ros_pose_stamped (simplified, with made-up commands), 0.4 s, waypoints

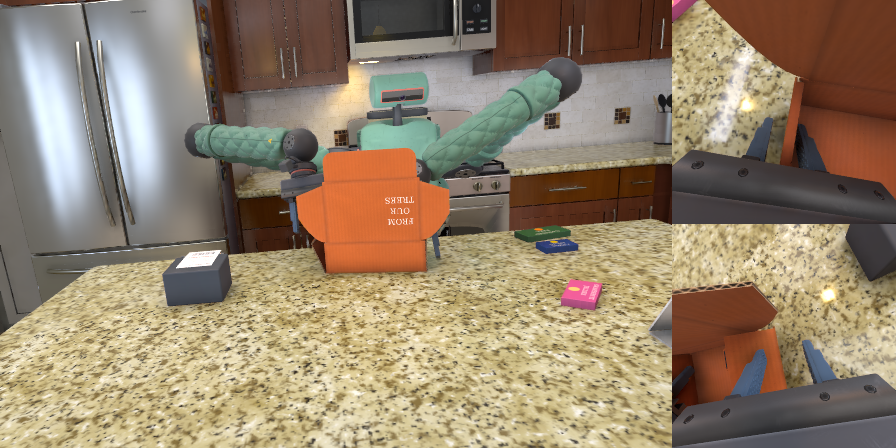R 836 -228 1022, 44 9 -89, -3 -99 -11, 51. L 842 55 942, 56 12 -82, -3 -99 -17, 32. Base. Camera 1951 -4 1307, -96 -13 -24, -12 99 -8
right_pose: {position: {x: 0.8362, y: -0.2283, z: 1.0218}, orientation: {x: -0.973, y: 0.027, z: -0.224, w: 0.052}}
right_gripper: {position: 0.0506}
left_pose: {position: {x: 0.8423, y: 0.0550, z: 0.9420}, orientation: {x: -0.953, y: 0.040, z: -0.291, w: 0.075}}
left_gripper: {position: 0.0318}
base: {forward: 0.0000, left: 0.0000, turn_left: 0.000}

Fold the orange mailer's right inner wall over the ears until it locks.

right_pose: {position: {x: 0.8370, y: -0.1756, z: 1.0109}, orientation: {x: -0.966, y: 0.016, z: -0.258, w: -0.003}}
right_gripper: {position: 0.0700}
left_pose: {position: {x: 0.8437, y: 0.0570, z: 0.9352}, orientation: {x: -0.950, y: 0.039, z: -0.301, w: 0.078}}
base: {forward: -0.0001, left: -0.0001, turn_left: -0.001}
